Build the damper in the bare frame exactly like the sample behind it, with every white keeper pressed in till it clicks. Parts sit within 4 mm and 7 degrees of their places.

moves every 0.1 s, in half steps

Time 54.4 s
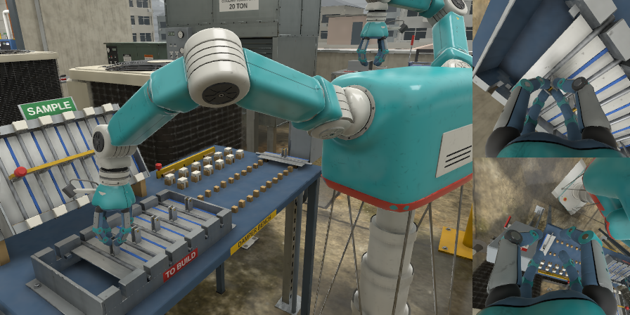C520 R614524546500600500417500444040t500473623i526500623m500526623r474500623e682484566 L431604407491598483418502558013t500513622i510500622m500487622r490500621e490513386

Li497498498r502498499
Li497498498r501498499
Li497498499r501498500
L500498500t500496498i498499499m500508496r501499500
L500500500t500499499i499500500m500503499
Lt500501500i501500500m500499500r499500500
L500500500501500499500t500502500i502500500m500498500r498500500
L500494500t500503500i504500500m500497500r496500500
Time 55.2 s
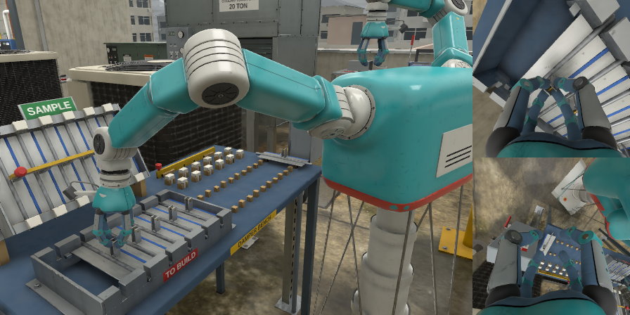C520 R614524546500600500417500444040t500473623i526500623m500526623r474500623e682484566 L431604407491598484418502557016t500515622i511500621m500486622r490500621e490513386

L501474501t500504500i505500500m500496500r495500500
L507452507t500510501i514500501m500489501r487500502
L527452532r487500502
L546464559t500507501
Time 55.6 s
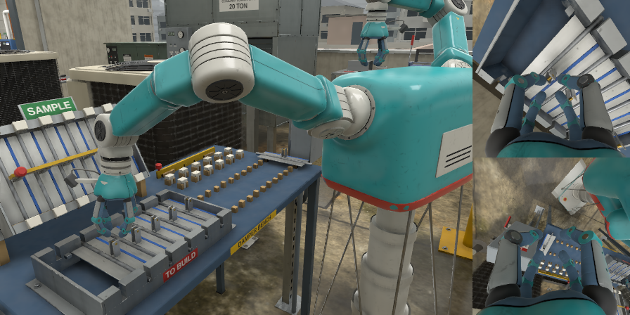C520 R614524546500600500417500444040t500473623i526500623m500526623r474500623e682484566 L434597410491598484418502557033t500523623i522500622m500477623r479500622e493510384

L557480579t500503500i504500501e503502497
L561492586501500499500i502500501m500498500r497500501
L565498587
L565498587503500497500
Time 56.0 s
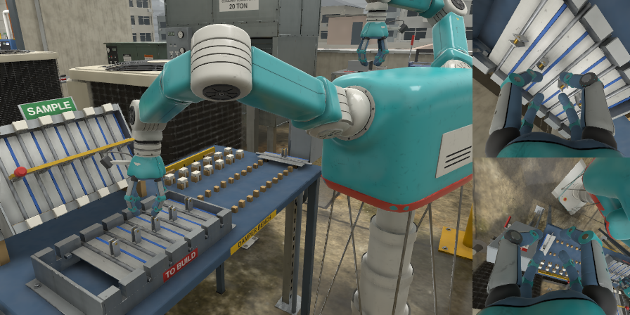C520 R614524546500600500417500444040t500473623i526500623m500526623r474500623e682484566 L447595428491598485418502558039t500526623i527500623m500474623r474500623e492511385

L564498589
L563498587504500499500
L564498586
L564498586503498497500
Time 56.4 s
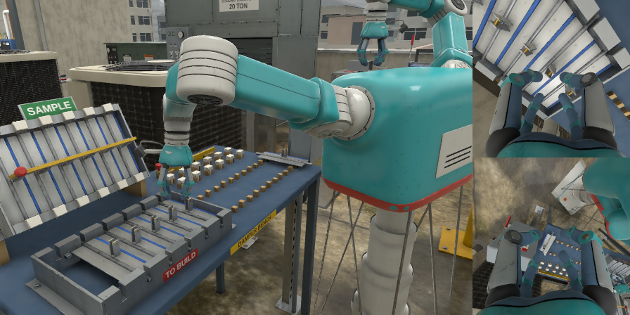C520 R614524546500600500417500444040t500473623i526500623m500526623r474500623e682484566 L460595448492599487418501558040t500526623i527500623m500473623r474500623e485515391

L563498587503498497500
L563498587503500497500
L564498586503500497500e461526568
L564496586504500499500e464526577
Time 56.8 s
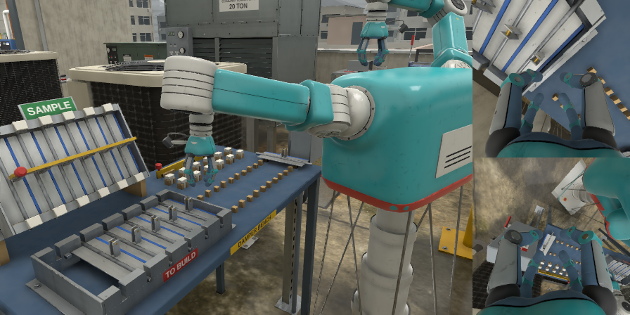C520 R614524546500600500417500444040t500473623i526500623m500526623r474500623e682484566 L474595468494599489418502557040t500526623i527500623m500473623r474500623e476522404

L564496589504500499500e466530585
L564500586503500497500
L563498587503500497500
L563496587504500499500
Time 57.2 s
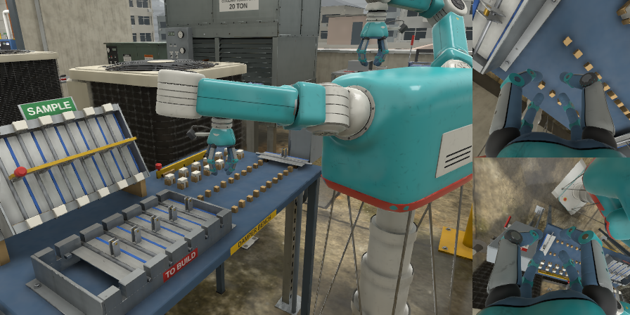C520 R614524546500600500417500444040t500473623i526500623m500526623r474500623e682484566 L486595485495599491418501557040t500526623i527500623m500473623r474500623e470528424

L564496586504500499500
L564498586504500499500
L563498587504500499500e510518603
L563498587503500497500e519512603
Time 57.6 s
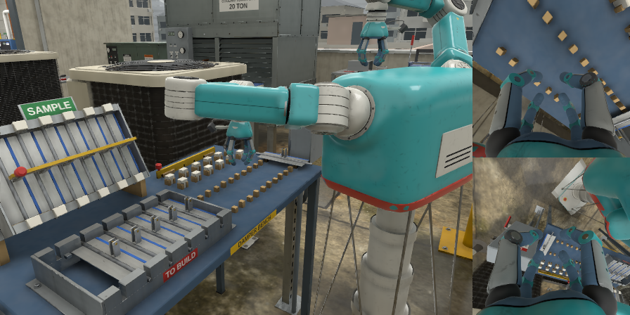C520 R614524546500600500417500444040t500473623i526500623m500526623r474500623e682484566 L502595507496600494418500557040t500526623i527500623m500473623r474500623e470534447

L564498586503500497500
L564496586504500499500
L564496586504500499500
L564496586504500499500
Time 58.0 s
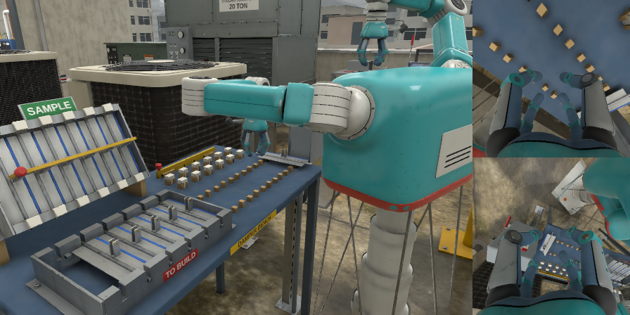C520 R614524546500600500417500444040t500473623i526500623m500526623r474500623e682484566 L516595527498600496418501557040t500526623i527500623m500473623r474500623e477536468

L564498586504500499500
L564498586504500499500
L564498586504500499500
L563496587
